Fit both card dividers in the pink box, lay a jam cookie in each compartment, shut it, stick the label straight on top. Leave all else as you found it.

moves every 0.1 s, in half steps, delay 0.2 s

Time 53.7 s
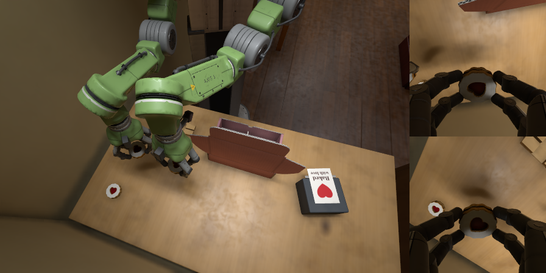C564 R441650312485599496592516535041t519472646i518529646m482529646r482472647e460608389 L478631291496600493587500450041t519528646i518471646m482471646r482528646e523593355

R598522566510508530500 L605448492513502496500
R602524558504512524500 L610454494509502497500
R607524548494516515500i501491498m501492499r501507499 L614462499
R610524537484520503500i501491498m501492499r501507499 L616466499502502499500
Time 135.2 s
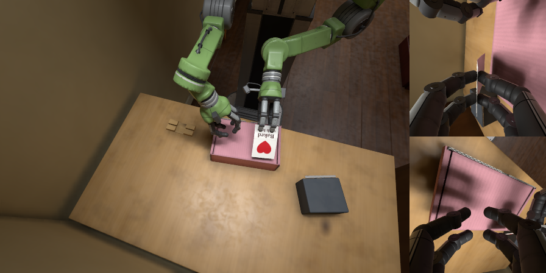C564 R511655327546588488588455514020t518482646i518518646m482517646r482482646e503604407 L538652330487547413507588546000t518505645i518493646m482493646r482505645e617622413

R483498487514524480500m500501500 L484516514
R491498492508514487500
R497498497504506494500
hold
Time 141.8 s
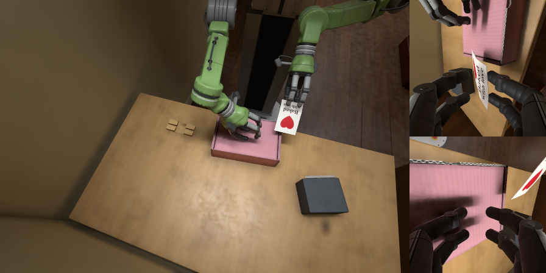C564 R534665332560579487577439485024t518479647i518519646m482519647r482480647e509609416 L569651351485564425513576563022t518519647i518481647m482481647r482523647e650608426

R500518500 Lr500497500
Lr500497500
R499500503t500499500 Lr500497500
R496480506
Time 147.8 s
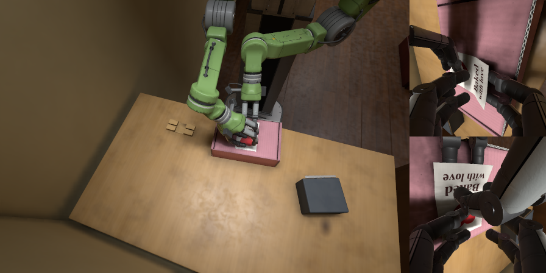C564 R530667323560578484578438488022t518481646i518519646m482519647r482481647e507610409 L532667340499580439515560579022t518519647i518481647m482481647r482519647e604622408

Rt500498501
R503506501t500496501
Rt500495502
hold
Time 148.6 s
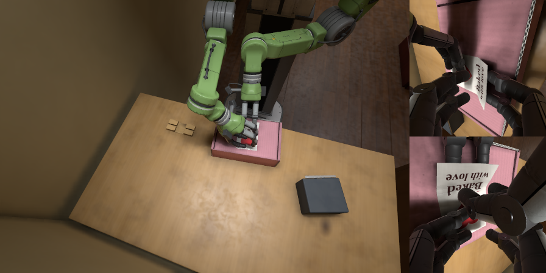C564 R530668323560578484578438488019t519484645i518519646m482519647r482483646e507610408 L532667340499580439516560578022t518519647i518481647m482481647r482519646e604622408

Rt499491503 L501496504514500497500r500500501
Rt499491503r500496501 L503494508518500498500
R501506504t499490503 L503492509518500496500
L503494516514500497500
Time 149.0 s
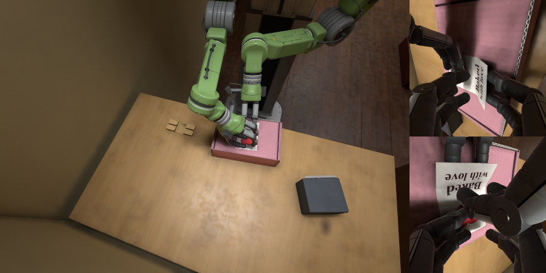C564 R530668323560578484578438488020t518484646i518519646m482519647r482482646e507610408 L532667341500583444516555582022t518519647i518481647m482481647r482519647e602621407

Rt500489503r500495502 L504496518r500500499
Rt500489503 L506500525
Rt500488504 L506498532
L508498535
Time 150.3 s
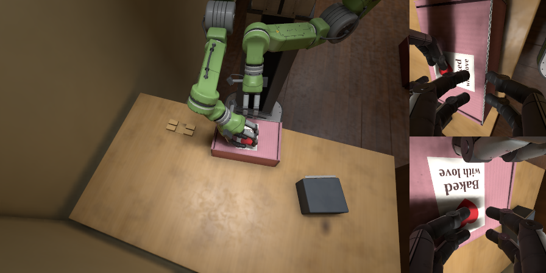C564 R531668323560578483577438488021t518482646i518519646m482519647r482480647e507610408 L535666351501587451517549586022t518519647i518481647m482481647r482519646e606620409

R501508504t500485503 L579462522479500505500
L592456515476500504500
R501506504e501500502 L594456508474500505500e606484521
R499494504t499486503r500498500e501498504 L594460502474500505500
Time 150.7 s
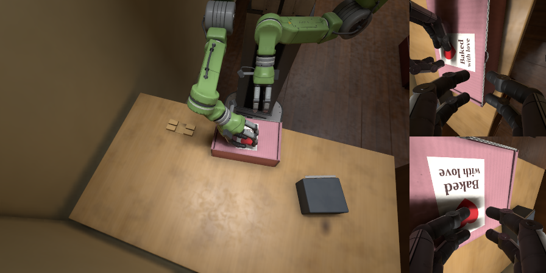C564 R531668323560578483577438488022t519482646i518519646m482519647r482480647e507610408 L547659355498580440515559579022t518519647i518481647m482481647r482519646e624618414

R499482509r500499500 L588464498475498502500
R505480528r500501499 L571470497480498503500
R512488549t500495501r500502499 L548478499485500501500
R517496562t500506499r500502499 L526488502492500501500
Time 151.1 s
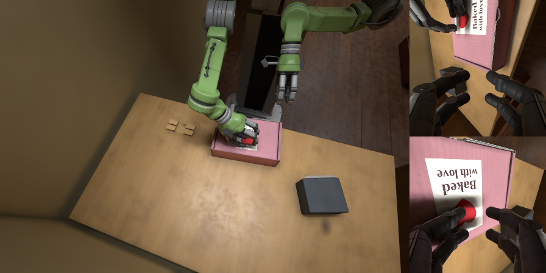C564 R531665324560578484578438488032t518471649i518519646m482519647r482478647e507609411 L566650354496569428513572568022t518519647i518481647m482481647r482519646e644612418

R516502560t501511498
R509512539t501511498r500501500
R503520516 Le496536495
R499522503t500503499
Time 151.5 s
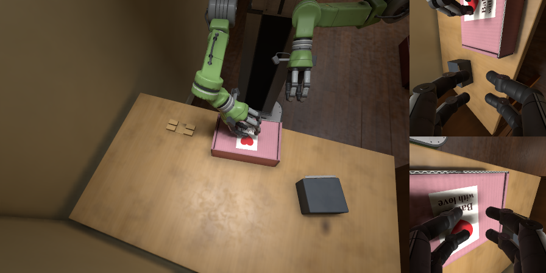C564 R534665335560578483578438488027t518476648i518519646m482519647r482480646e510611421 L570648354495566425513575565022t518519647i518481647m482481647r482519646e648610418

R500518500
R500510500
R501506502
hold
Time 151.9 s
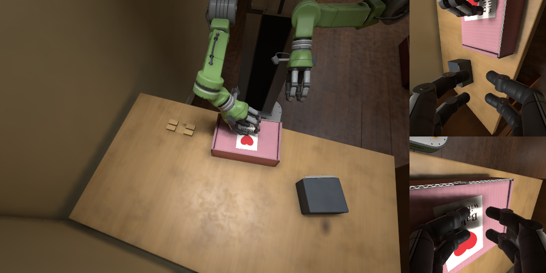C564 R534669336560578484578438488020t519483645i518519646m482519647r482482646e510612421 L570648354496566425513575565022t518519647i518481647m482481647r482519646e648611418

R501502502t500496502 Le495528497
R501488502t500495502r500498501 Le495528497
R495470504 Le495522497
R475454513
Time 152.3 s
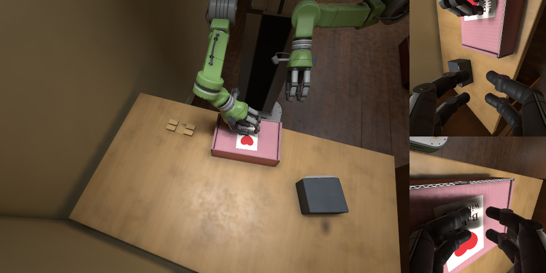C564 R534668336560578484578438488020t519483646i518519646m482519647r482482646e510612421 L570648354496566425513575565022t518519647i518481647m482481647r482519646e648614418

R451448523t500501500
R432452531
R422458533
R419464534
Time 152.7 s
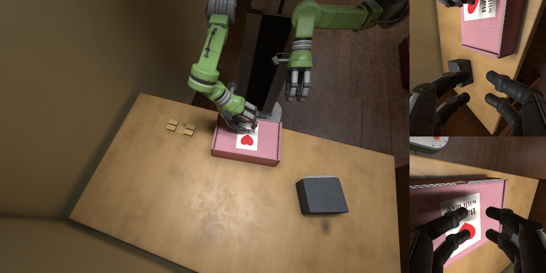C564 R527660338560578483578438488024t519480647i518519646m482519647r482480647e508608424 L570648354496566425513575565022t518519647i518481647m482481647r482519646e648615418

R424466530r500501500
R441474524
R460482518
R479492511
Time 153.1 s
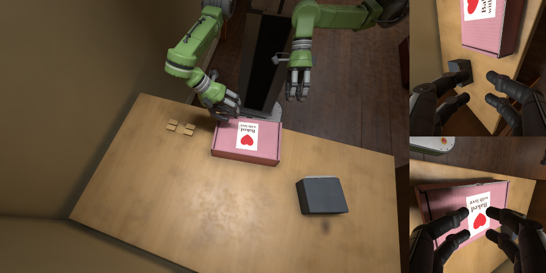C564 R512652345560578483577438488023t519481647i518519646m482519647r482481647e506605425 L570648354496566425513575565022t518519647i518481647m482481647r482519646e648615418

hold
hold
R500498500
hold
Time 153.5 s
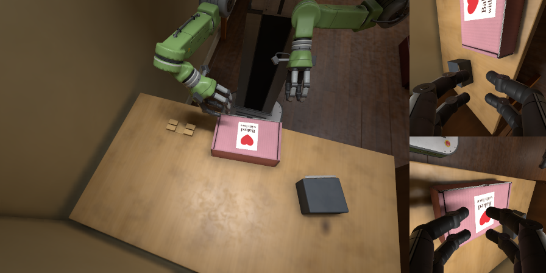C564 R508651346560578484578438488023t519481647i518519646m482519647r482481647e505604425 L570648354496566425513575565022t518519647i518481647m482481647r482519646e648615418

hold
hold
hold
hold
hold
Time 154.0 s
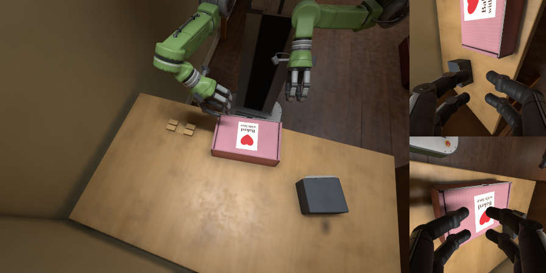C564 R508651346560578484578438488023t519481647i518519646m482519647r482481647e505604425 L570648354496566425513575565022t518519647i518481647m482481647r482519646e648615418

hold
hold
hold
hold
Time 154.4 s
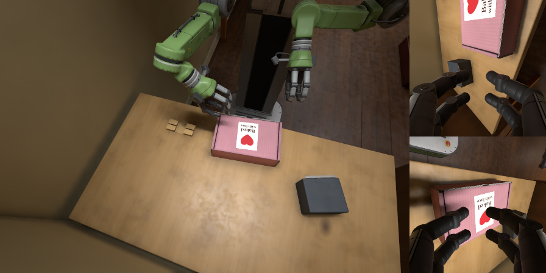C564 R508651346560578484578438488023t519481647i518519646m482519647r482481647e505604425 L570648354496566425513575565022t518519647i518481647m482481647r482519646e648615418

done
